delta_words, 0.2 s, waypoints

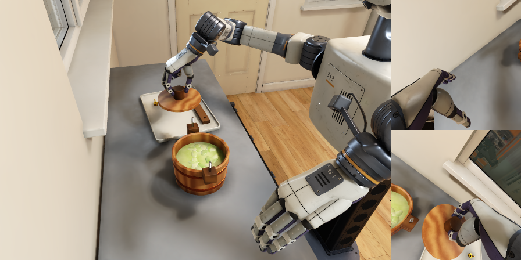R -57 483 813, -1 100 0, -98 -1 -20, 31, tips 15 25 124, 24 70 126, 6 70 125, -10 43 56, -22 41 51. L 157 411 263, 0 100 0, 98 0 21, 96, tips 15 12 123, 21 -106 124, 4 -106 125, -13 -107 122, -28 -104 102. Camera 694, 0 63 78, 100 0 0

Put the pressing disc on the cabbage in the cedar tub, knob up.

R right 17 up 24 near 46 tipaway 0 close 15t501517496i499492498m500492498r500501500l501499500 L right 0
